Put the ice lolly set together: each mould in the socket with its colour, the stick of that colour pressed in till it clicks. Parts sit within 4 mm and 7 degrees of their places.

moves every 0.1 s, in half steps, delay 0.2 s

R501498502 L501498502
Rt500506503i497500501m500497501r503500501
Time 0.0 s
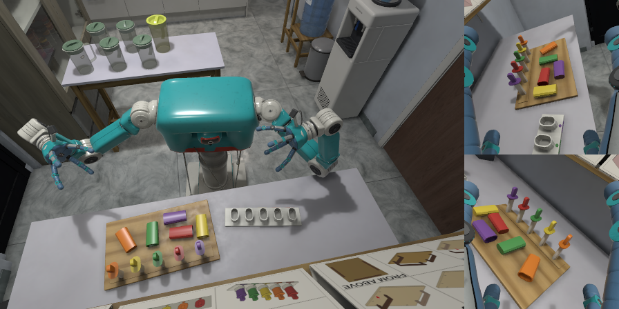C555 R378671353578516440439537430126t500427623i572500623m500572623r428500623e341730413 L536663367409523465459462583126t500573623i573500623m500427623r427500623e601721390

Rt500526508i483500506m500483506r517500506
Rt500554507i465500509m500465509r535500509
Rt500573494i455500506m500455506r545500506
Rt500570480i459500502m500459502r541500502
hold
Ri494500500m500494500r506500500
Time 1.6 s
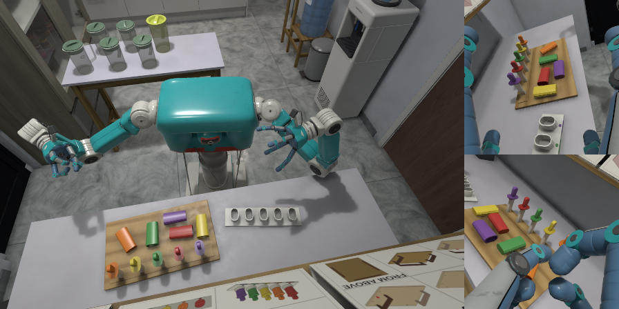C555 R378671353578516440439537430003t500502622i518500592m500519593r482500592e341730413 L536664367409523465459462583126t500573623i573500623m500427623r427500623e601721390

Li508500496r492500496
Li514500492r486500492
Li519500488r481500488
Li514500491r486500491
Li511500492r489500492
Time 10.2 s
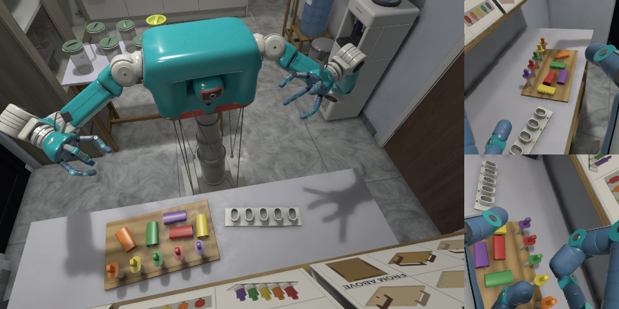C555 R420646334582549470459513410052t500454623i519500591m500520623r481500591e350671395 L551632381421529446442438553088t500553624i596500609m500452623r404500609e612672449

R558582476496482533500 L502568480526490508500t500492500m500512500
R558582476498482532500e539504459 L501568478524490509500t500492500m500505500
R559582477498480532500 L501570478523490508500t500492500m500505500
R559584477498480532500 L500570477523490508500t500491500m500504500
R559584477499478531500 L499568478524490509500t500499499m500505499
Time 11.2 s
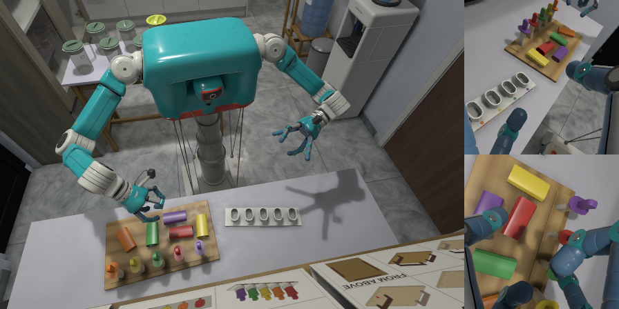C555 R448692322550587494493497400052t500454623i519500591m500520623r481500591e375671374 L550669368425540447447416511052t500536622i595500610m500471622r405500610e606686456

R540582486504478523500e570510478 L475546473518490508500t500500501m500495502
R524564490503484517500 L476530479512492505500m500497501
R511544496502490511500 L481514488505496501500
R503520501 L488504495
R501504502
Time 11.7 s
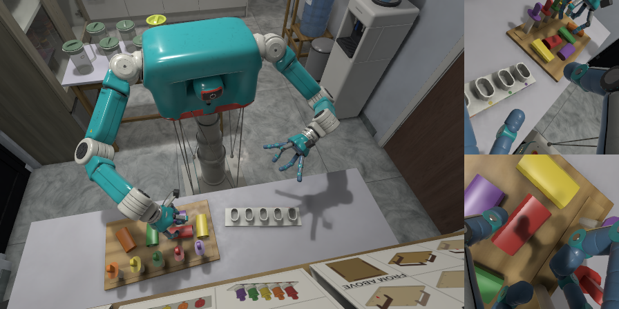C555 R457712318533594504511501401052t500454623i519500591m500520623r481500591e390672369 L545680362427543447452412495054t500534623i595500610m500467623r405500610e602690452

hold
hold
hold
hold
L500494504
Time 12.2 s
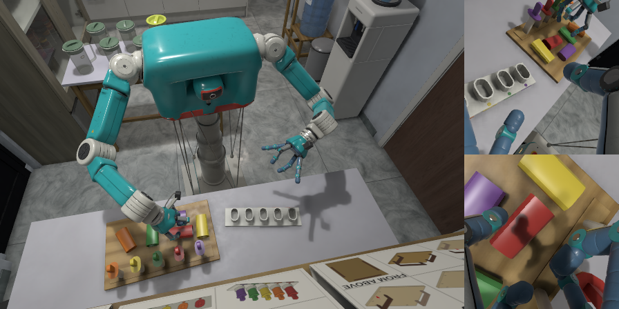C555 R457713318533594504511500401052t500454623i519500591m500520623r481500591e390673369 L545680362427543447452412495054t500534623i595500610m500467623r405500610e601690452

hold
hold
hold
R493512500
R486528496
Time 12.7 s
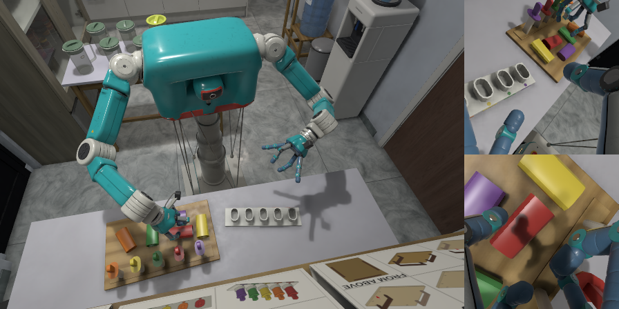C555 R457713318533594504511500401052t500454623i519500591m500520623r481500591e390673369 L545680362427543447452412495054t500534623i595500610m500467623r405500610e602690452

R480544493
R480550493498500501500
R485550497
R495544499500502500500
R500536500
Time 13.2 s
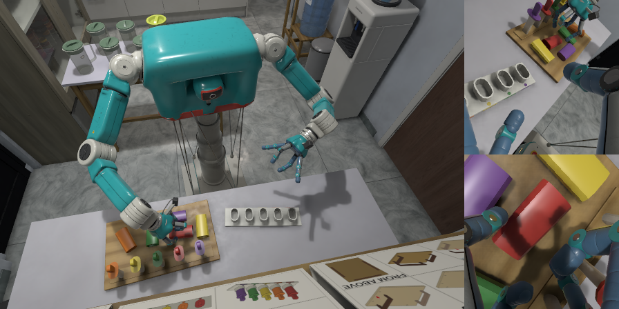C555 R453724317532595503511500401052t500454623i519500591m500520623r481500591e389676371 L545680362427543447452412495054t500534623i595500610m500467623r405500610e602690452

R503528501
R504520502
R504514502
R501506502
hold
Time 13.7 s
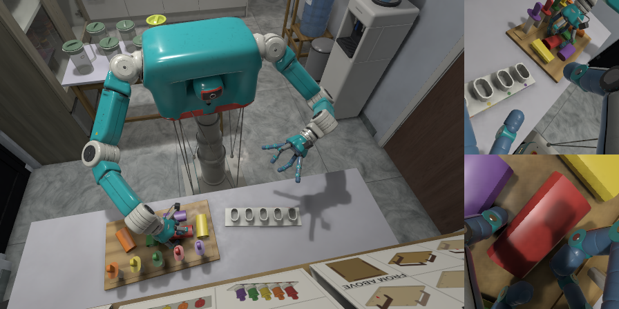C555 R453732317532595503510500401052t500454623i519500591m500520623r481500591e391679372 L545680362427543447452412495054t500534623i595500610m500467623r405500610e602690452

hold
hold
Rt500508500m500497500
hold
Rm500497500
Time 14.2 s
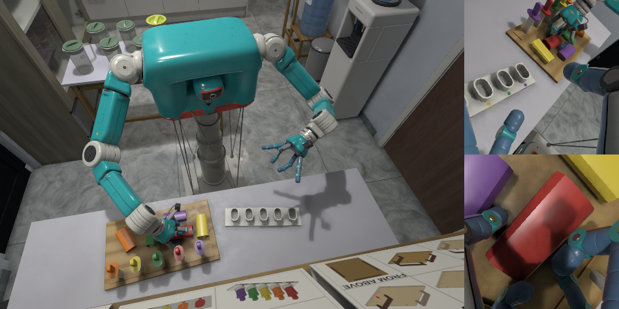C555 R453732317532595503510500401047t500458623i519500591m500519624r481500591e391679372 L545680362427543447452412495054t500534623i595500610m500467623r405500610e602690452

Rm500497500
Rm500497500
Rm500497500
Rm500497500
Rt500501501m500497500
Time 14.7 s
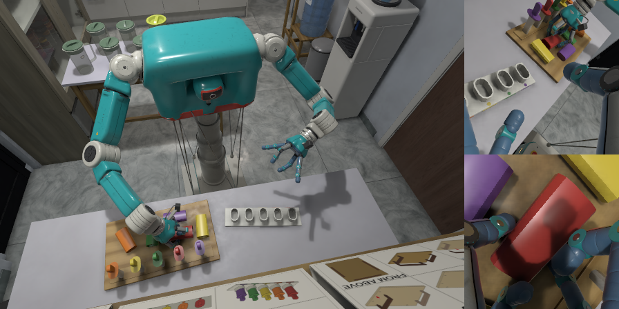C555 R453732317532595503510500401041t500461623i519500591m500516624r481500591e391679372 L545680362427543447452412495054t500534623i595500610m500467623r405500610e602690452

Rt500502501m500497500
Rt500503501m500496500
Rt500504500m500496499
Rt500504499
Rt500503498
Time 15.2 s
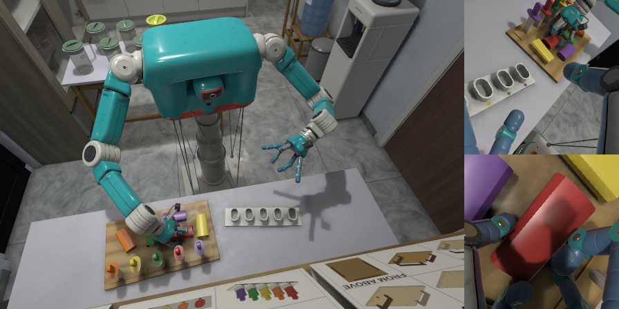C555 R453732317532595503510500401039t500462624i519500591m500515625r481500591e391679372 L545680362427543447452412495054t500534623i595500610m500467623r405500610e602690452

R501486502
R501472502
R501454502e495492496
R505442504501500497500 L500496500500498500500
R524430514501500490500
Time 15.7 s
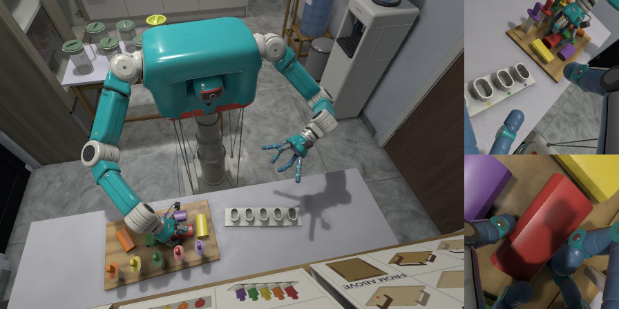C555 R453727317532595503510500401039t500462623i519500591m500515625r481500591e390678371 L545680362427543447452412495054t500534623i595500610m500467623r405500610e602690452

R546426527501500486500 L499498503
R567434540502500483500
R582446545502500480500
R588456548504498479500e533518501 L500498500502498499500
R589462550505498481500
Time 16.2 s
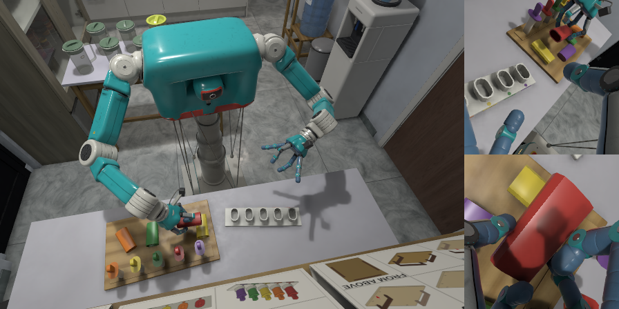C555 R467711324544589504510500400039t500462623i519500591m500515625r481500591e392676370 L545680362427543446452412495054t500534623i595500610m500467623r405500610e602690452

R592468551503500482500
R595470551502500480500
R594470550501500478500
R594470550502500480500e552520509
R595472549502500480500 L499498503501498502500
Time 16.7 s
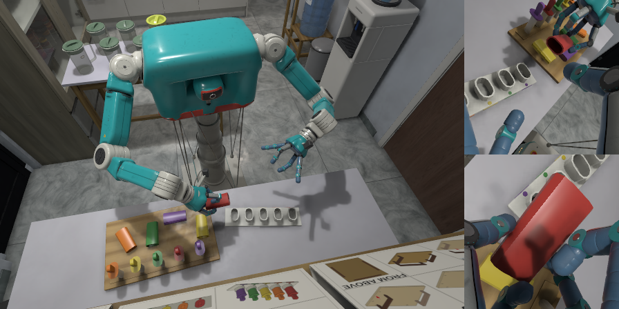C555 R495702338561579507511501401039t500462623i519500591m500515625r481500591e403681371 L545680362428543446452412494054t500534623i595500610m500467623r405500610e602690452

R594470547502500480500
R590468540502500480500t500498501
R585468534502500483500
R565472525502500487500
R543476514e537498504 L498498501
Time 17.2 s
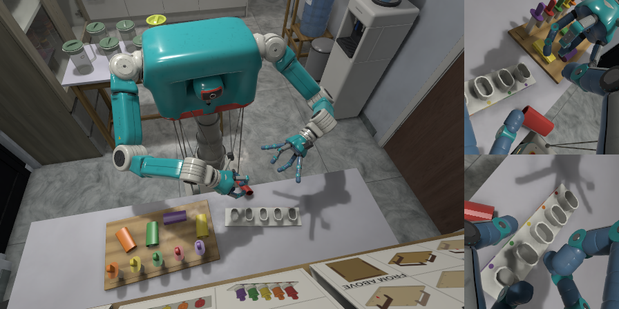C555 R518695348572568509511501401035t500463623i519500591m500511624r481500591e418683373 L545680362428543446453412493054t500534623i595500610m500467623r405500610e602690452

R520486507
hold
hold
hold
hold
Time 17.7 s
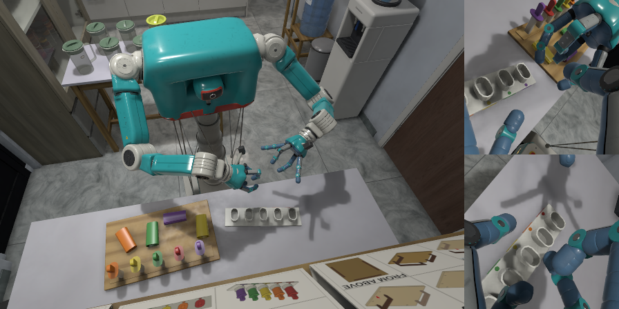C555 R524692350574567509511502401036t500462623i519500591m500511624r481500591e423683373 L544680362428543446453412493054t500534623i595500610m500467623r405500610e602690452

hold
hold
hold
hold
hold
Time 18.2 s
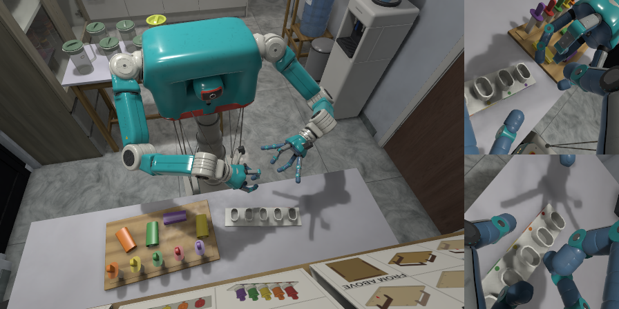C555 R524692350574566509511502401036t500462623i519500591m500511624r481500591e423683373 L544680362428543446453412493054t500534623i595500610m500467623r405500610e602690452

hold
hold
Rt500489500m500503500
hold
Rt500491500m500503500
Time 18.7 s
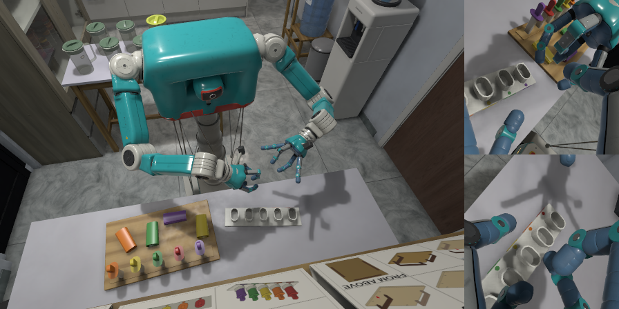C555 R524692350574567509511502401038t500460623i519500591m500512624r481500591e423683373 L544680362428543446453412493054t500534623i595500610m500467623r405500610e602690452

Rt500496500m500503500
Rm500503500
Rm500503500
Rm500503500
Rm500503500
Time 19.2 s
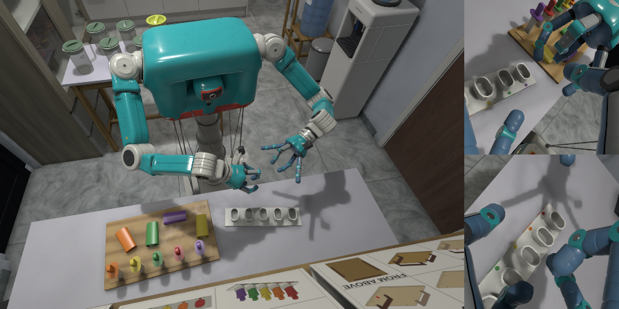C555 R524692350574567509511502401052t500451624i519500591m500516624r481500591e423683373 L544680362428543446453412493054t500534623i595500610m500467623r405500610e602690452

Rm500503500
hold
hold
B500500501
B499500506
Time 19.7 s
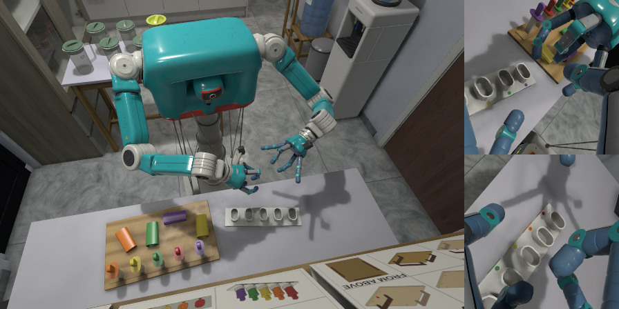C555 R524692350574567509511502401055t500451624i519500591m500520624r481500591e423683373 L544680362428543446453412493054t500534623i595500610m500467623r405500610e602690452

B497500514
B495500523
R500496504 B493501531
L500496504 B492501538
R501496502 B491502545
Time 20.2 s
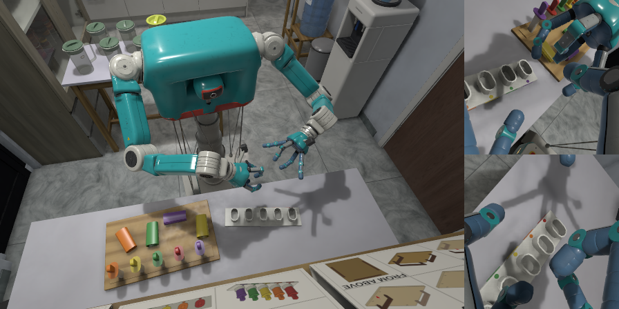C555 R529692356573566514517502401056t500451624i519500591m500520624r481500591e426683372 L549680369432543441453412490054t500534623i595500610m500467623r405500610e601690461

L503498501500498500500 B489504551
R501498502 B488505558
L499496503 B487506568
R501498502 B486507576
L501498502 B484509584
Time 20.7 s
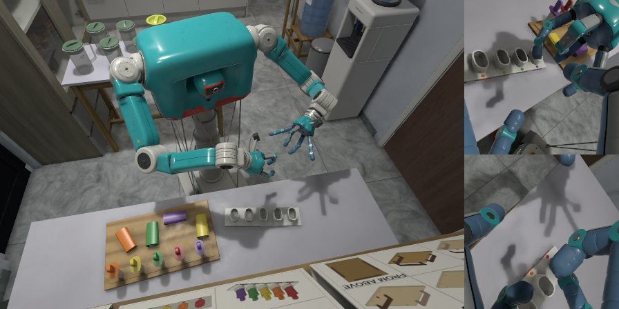C555 R543692371570567526533502406056t500451624i519500591m500520624r481500591e438683371 L561680388443543430456412482054t500534623i595500610m500467623r405500610e596690486

R501496502 B484510591
B484512600
R501498502500498500500 L501498502 B484513607
B485515611
B485517612
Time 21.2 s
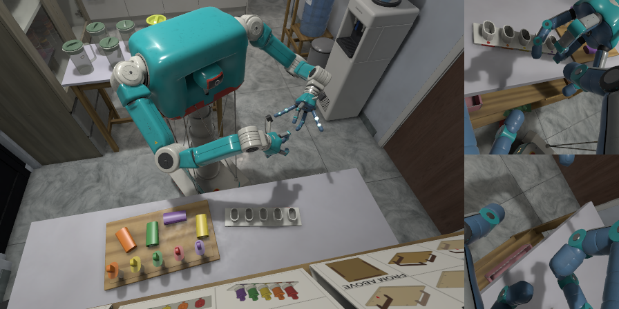C555 R558692399561566543557502418056t500451624i519500591m500520624r481500591e456682372 L571680420462543418462412471054t500534623i595500610m500467623r405500610e581690523

R500498500 B485519614
R501498502 B485522615
B484523614
L498496501499500498500 B484526612
B484529610
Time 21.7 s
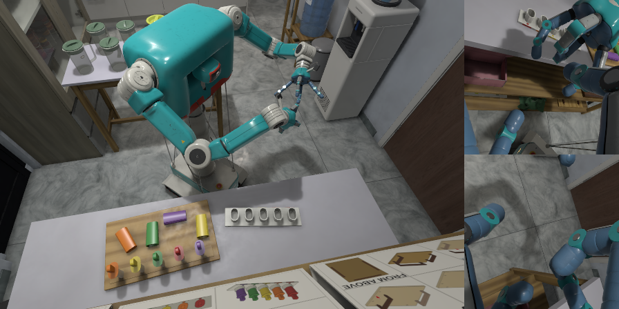C555 R569692435545567560579502439056t500451624i519500591m500520624r481500591e480682378 L575680458489543410472412461054t500534623i595500610m500467623r405500610e553690559

B484530609
B484533607
L500498500 B484535602
B485537598
B486539595
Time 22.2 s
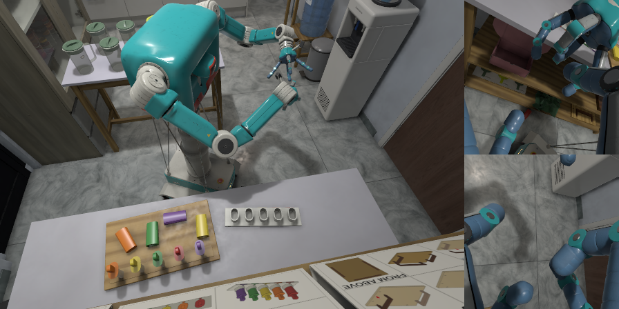C555 R570692465528567569592502461056t500451624i519500591m500520624r481500591e501682389 L570680489513543411483412455054t500534623i595500610m500467623r405500610e519690584

B486541589
B486543583
B488545577
B489547571
B490549559
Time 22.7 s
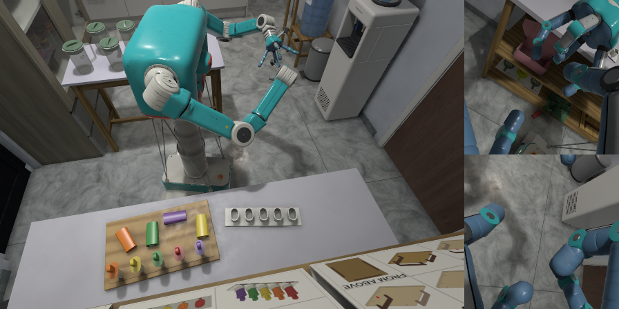C555 R565692494510566574599502485056t500451624i519500591m500520624r481500591e515682401 L559680517534543416494412452054t500534623i595500610m500467623r405500610e490690596

R501498497 L501498497 B491551544
L500498496 B492552535
B493554526
R498498501500502500500 B495555513
R499498498
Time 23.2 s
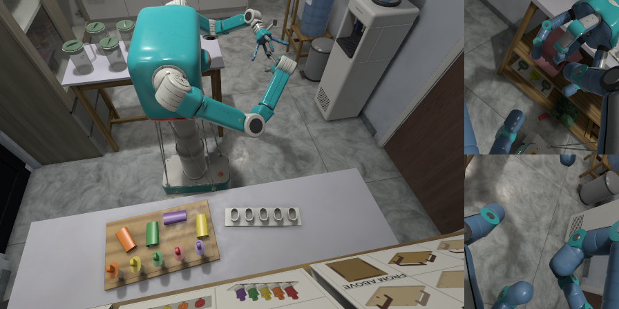C555 R562692508501567575600502497056t500451624i519500591m500520624r481500591e524682411 L553680530544543421500412452054t500534623i595500610m500467623r405500610e472690599

R499496498 L499496498
hold
L498496497
hold
hold
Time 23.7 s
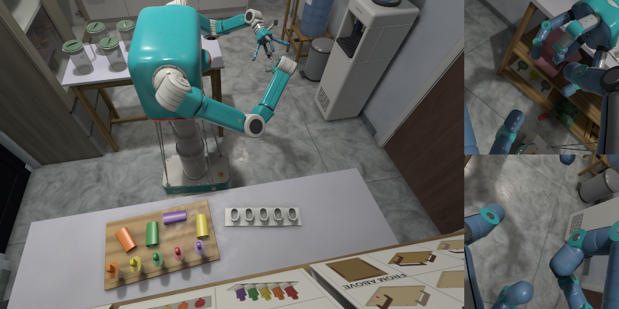C555 R563692504504566575600502493056t500451624i519500591m500520624r481500591e522682409 L555680526542543420498412452054t500534623i595500610m500467623r405500610e475690599

hold
hold
hold
B500500501
R497498502 L496500500
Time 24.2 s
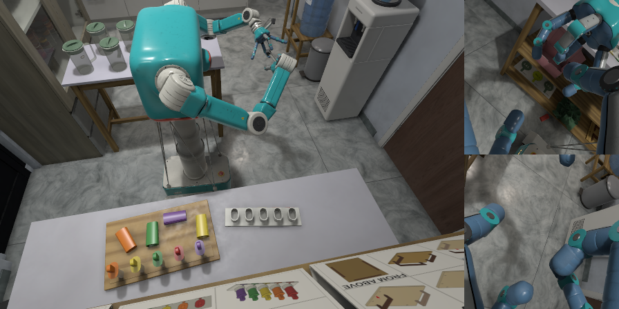C555 R563692506503567575600502495056t500451624i519500591m500520624r481500591e524682410 L554680529543543421499412452054t500534623i595500610m500467623r405500610e473690599

R500506507500498500500e506500499 L501506506500498500500e495504507
R496512509e511502496 L492512509e491508512
R492516502e511508491 L490516503e496514509
R500524496e509516488 L500524496e505520504
R503534494e508526486 L506532494e506528503
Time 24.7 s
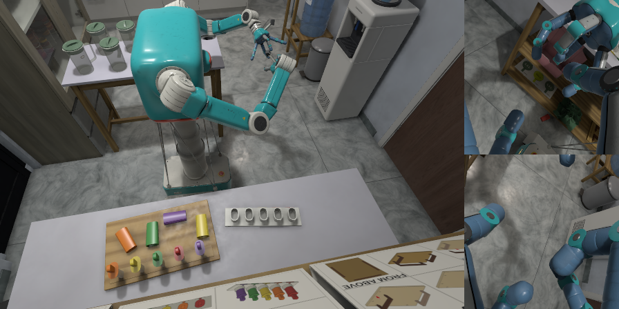C555 R562694509501567575600501497056t500451624i519500591m500520624r481500591e527683411 L552683531545543422500412452054t500534623i595500610m500467623r405500610e470692601

R500538496e507532489 L502536496500502500500e505534504
R496540498500502500500e507536489 L498542497e502538503
R499546498e506538490 L499548498e499540505
R501548497e507538492 L500548500e498540504
R499542498e506538494 L500542500e500540504
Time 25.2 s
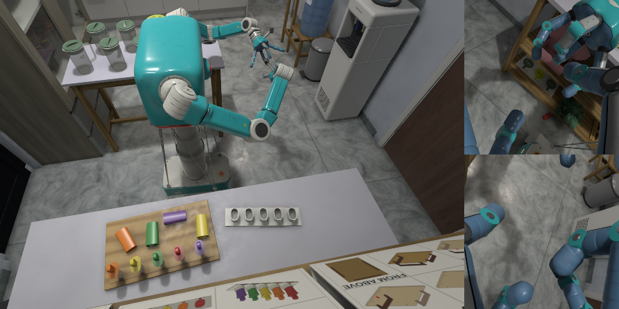C555 R562708508502567575600502496056t500451624i519500591m500520624r481500591e529692408 L553696530545543422500412452054t500534623i595500610m500467623r405500610e470701602

R497540499e506538494 L497540499e500540504
R497540499e507538496 L497538499e500540504
R498540501e507538496 L498540501e500540504
R498538501e507540496 L500540500e502540503
R499536498501500502500e507540496 L498538501e503538505
